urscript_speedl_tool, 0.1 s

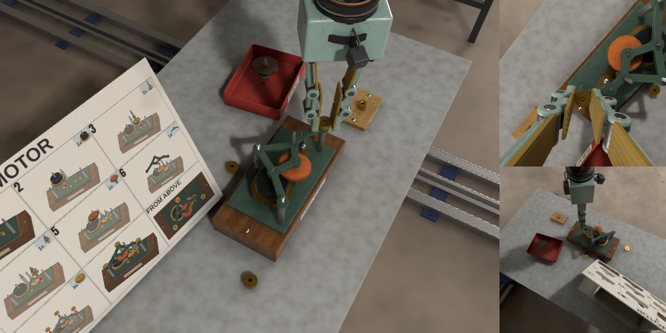R 135 691 602, 0 100 0, -100 0 -5, 24. Camera 834, 0 81 58, 100 0 0

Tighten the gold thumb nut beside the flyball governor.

speedl(in_tool([0.000, 0.000, 0.000, 0.00, 0.00, 1.55]), a=5)
rq_move(234)
